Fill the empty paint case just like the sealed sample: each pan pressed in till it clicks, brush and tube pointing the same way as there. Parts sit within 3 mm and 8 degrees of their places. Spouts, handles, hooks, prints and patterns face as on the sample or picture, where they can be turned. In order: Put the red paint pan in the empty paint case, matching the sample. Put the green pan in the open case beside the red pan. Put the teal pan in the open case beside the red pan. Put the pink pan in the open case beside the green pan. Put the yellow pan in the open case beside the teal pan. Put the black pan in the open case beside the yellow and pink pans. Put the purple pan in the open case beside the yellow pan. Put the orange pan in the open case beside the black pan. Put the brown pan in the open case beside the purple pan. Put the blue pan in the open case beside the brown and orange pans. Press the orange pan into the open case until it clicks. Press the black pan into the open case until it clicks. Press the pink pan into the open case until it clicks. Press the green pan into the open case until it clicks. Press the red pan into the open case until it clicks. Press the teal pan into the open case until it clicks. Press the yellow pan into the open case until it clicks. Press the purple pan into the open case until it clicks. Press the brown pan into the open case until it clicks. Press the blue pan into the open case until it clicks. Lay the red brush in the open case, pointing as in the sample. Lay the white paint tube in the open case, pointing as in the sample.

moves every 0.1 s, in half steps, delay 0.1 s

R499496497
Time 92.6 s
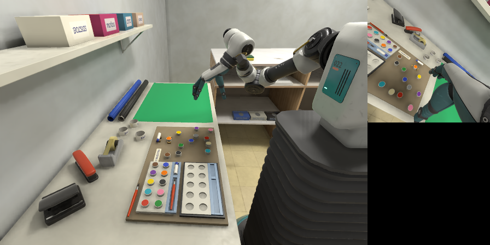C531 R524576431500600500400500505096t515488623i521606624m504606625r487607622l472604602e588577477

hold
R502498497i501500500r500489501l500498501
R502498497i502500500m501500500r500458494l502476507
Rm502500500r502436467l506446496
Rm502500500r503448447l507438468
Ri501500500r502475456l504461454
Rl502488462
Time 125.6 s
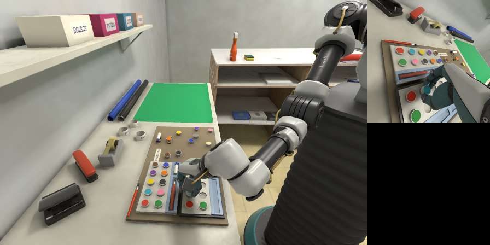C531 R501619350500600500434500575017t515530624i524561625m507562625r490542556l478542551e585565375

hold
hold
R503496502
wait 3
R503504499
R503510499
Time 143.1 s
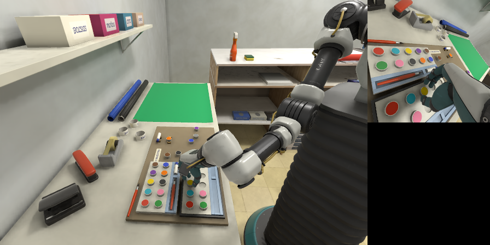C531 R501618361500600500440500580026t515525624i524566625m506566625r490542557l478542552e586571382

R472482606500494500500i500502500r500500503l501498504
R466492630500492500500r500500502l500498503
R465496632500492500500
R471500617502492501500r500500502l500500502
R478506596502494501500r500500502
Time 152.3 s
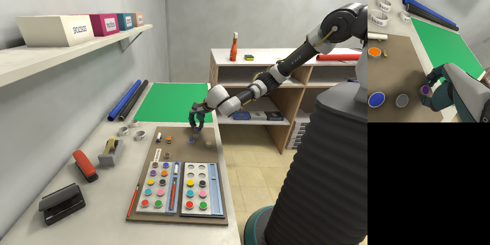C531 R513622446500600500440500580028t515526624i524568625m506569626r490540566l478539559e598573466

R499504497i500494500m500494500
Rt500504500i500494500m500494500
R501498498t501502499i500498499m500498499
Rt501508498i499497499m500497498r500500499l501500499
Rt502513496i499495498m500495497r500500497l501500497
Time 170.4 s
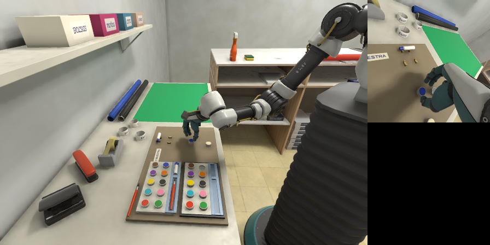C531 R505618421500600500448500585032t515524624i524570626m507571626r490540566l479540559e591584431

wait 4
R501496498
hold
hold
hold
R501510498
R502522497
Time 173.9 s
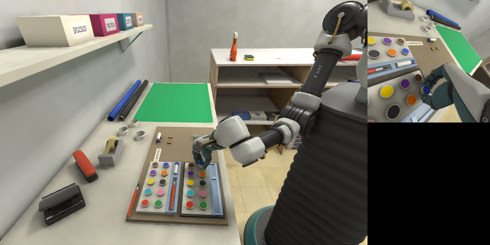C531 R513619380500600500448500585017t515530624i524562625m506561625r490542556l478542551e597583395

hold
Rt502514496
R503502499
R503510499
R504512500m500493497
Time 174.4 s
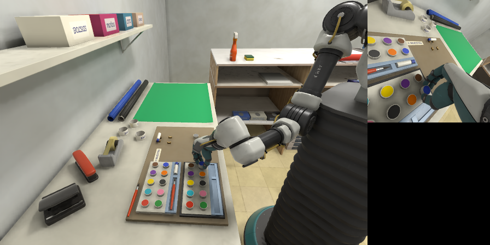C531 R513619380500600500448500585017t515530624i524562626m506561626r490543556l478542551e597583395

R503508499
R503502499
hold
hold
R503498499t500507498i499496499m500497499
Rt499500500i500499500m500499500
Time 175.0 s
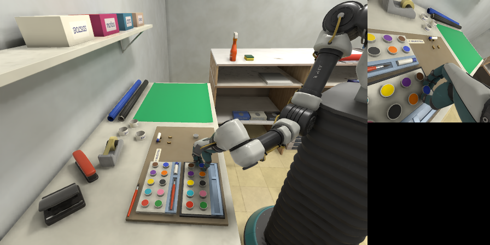C531 R513622380500600500448500585017t515530624i524562626m506561625r490543556l478542551e598583395

Rt500498500i500502500m500502500
R503494499t500496500i500504500m500504500
R503486499t501495500i500508500m500508500r500499502l500499501
R503476499500498500500t500501500i500494500m500495500r500498510l501497509
R501474498500486500500t500502500i500494500m500494500r500498510
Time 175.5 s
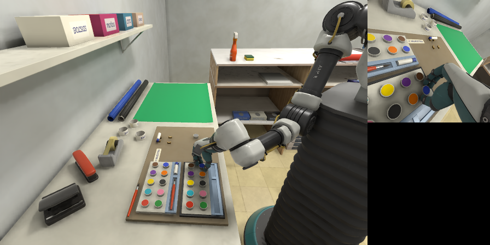C531 R513621380500600500448500585025t515526624i524566626m506566626r490542556l478541551e598583395

R502478497500470500500t500502500m500494500
R503482490500448500500i499493499m500494499
R504482481500432500500i499493500m500494500
R501484473500422500500
R501490470499420502500i500494500m500495500
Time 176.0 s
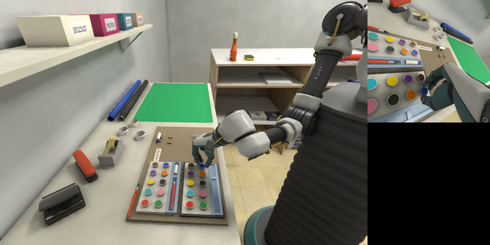C531 R513616378501600500424500565015t515527625i524556626m506557625r490540566l479539560e602586398

R499496469499418502500t500504499i500497499m500498499
R501502470500420500500t500511498i499495498m500496498r500500498l500501498
R500506475500428500500t500506500i500499500m500497500r500499500l500501500
R501510482500440500500t500504501r500500501
R500510491499456502500t500502501r500500501l500500501
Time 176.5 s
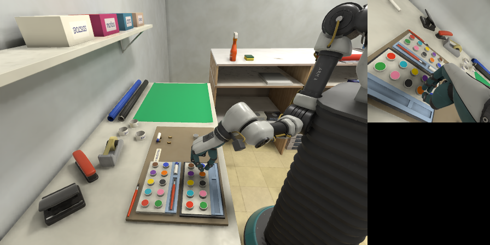C531 R513616371500600500400500503001t515534623i523550625m506551625r490540565l479539559e606589405

R502508497499470502500t500504500
R503516499t500506500
R503524499500496500500t500505500
R503530499t500505500
R504538500501500498500t500505498i500499499m500499499
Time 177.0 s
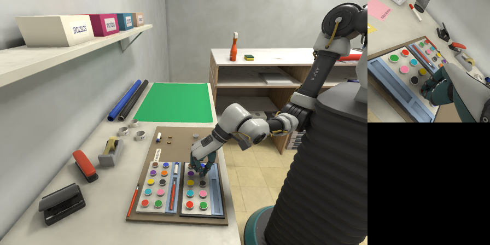C531 R512620370499600500402499480000t515538625i523550626m506549625r490540566l478539560e606589410

R503538502t501509497i499497498m500497498r500500498l501500498
Rt502509497i499494498m500495498r500500497
Rt502508498l501500497
Rr500500497
Rl500500498
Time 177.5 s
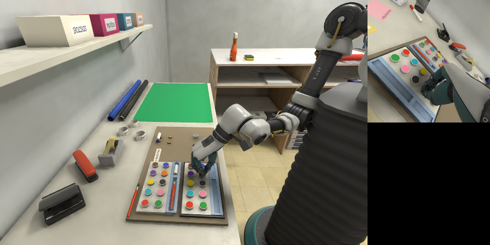C531 R513620370499600499402499480000t514539624i524547625m506548625r490540563l479539557e605589410

R502522501r500501498
R502496501l500501499
R500480488501488498500r500501499
R498476467500468500500
R500482452499454502500t501506498i499501500m500500499
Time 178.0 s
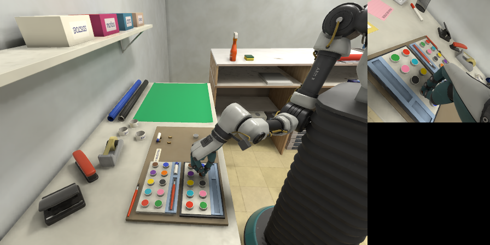C531 R512619369501600500403501477000t514540624i524547625m507548625r490541561l479540555e605589410

R502498448499452502500r500500501
R503512463499462502500t501508497i499500499m499498498
R501522482t502513496i499497499m499495498r500500499l500500499
R500530496500494500500t502514495i499497498m499495497r500501497l500500498
R503532499t502511497i500499499m500497499
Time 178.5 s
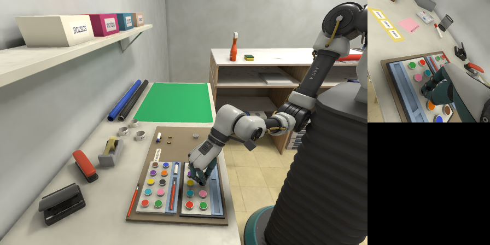C531 R512620360500600500415500448000t514540624i523547624m506549624r490541561l479540555e602588408

R503538502t502515495i499496498m500496498r500501497l500501498
Rr500501497l500501498
Rm499495497
Rr499501498l500501498
Rt502514495
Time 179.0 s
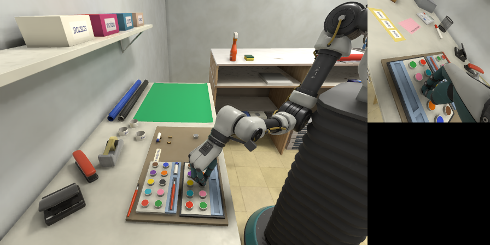C531 R512620360499600499415499447000t514541624i523548625m506549625r490542557l478541552e601587408

R503532499
R503510499
R502484497
R499476477500496500500
R500476454499490502500
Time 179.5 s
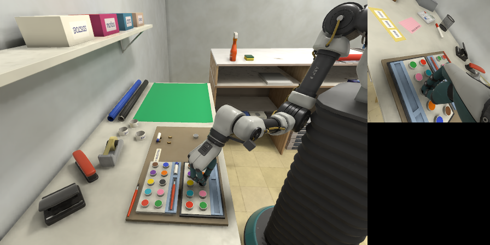C531 R512619359501600500415501447000t514542624i523548625m506549624r490543556l478542551e601588408

R504492445499488502500
R501504453500490500500
R501518473500494500500
R501528489
R503532499
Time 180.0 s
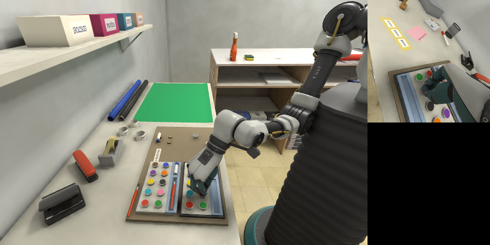C531 R511620349500600500420500441000t514542624i523548625m506549624r490543556l478542551e599585400

R503536502
R502538501
hold
hold
hold
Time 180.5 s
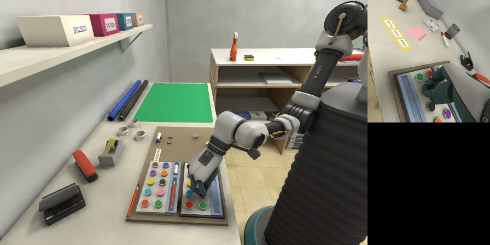C531 R511620349499600499420498441000t514542624i523548625m506549624r490543556l478542551e599585400

R503510502
R504484497
R501476478
R499476456
R503492449
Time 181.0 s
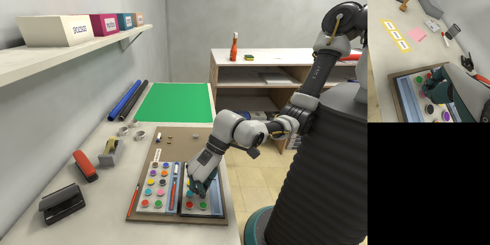C531 R511618347501600500420500441000t514543624i523549625m506549624r490543556l478542551e599585398

R503504454
R501518473
R499528490
R500532500
R505538503
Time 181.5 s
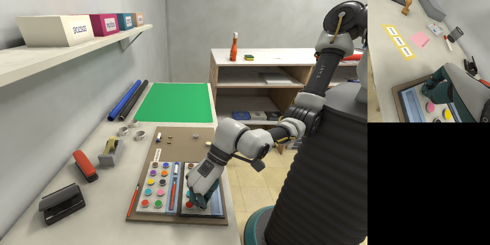C531 R510620339500600499420499441000t514543624i523548625m506549624r490543556l478542551e598582391

R505538503
hold
hold
R503510502
R501484503
R480476503
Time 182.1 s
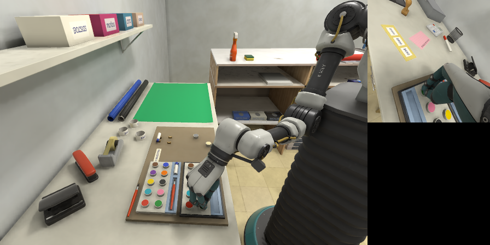C531 R511620339499600499419499441000t515543623i523549625m506549624r490543556l478542551e598582391

R459476504
R453492506
R461504503
R477518501
R491528500
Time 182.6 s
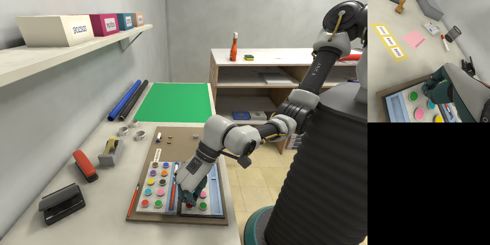C531 R502618340501600500420500441000t514543624i523549625m506549624r490543556l478542551e590578391

R500532500
R503538502
R503540502
hold
hold
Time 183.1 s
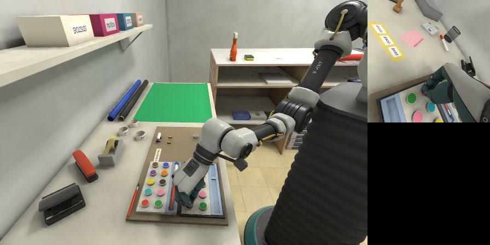C531 R500620340499600499419498441000t515543623i523549625m506549624r490543556l478542551e589577391

R504510500
R504484505
R505476524
R507476545
R511492554
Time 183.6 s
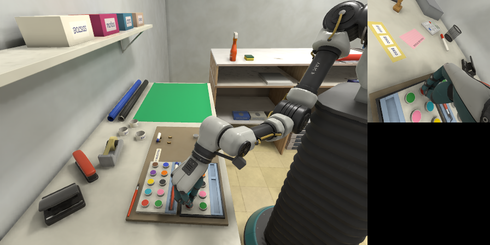C531 R500618341501600500420500441000t515543624i523549625m506549624r490543556l478542551e589578392

R510504547
R506518526
R501528510
R501534498
R503538499t502510496i499496498r500501499
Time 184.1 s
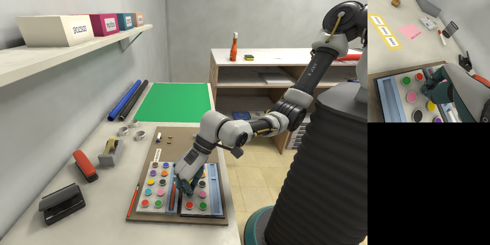C531 R501620350500600499420500441000t514543624i523549625m506549624r490543556l478542551e591581400

R503542499t502512495i498495497
hold
Ri498494498
hold
hold
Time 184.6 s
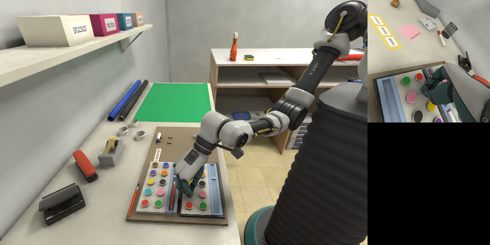C531 R501620350499600499419498441000t514542623i523548625m506549624r490544555l478542551e590581400

R504510500r500500501
R504484505
R504476521
R507476541
R511492550
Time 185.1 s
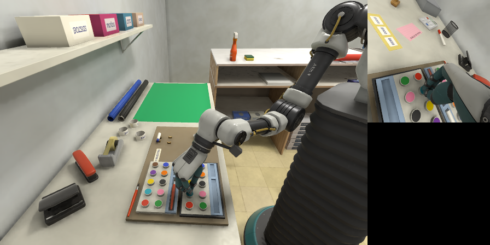C531 R500618352501600500420500441000t514543623i523549625m506549624r490543556l478542551e590582401

R511504545
R505518528
R501528510
R500532500
R503538499t502510496i499496498m500496498r500500499
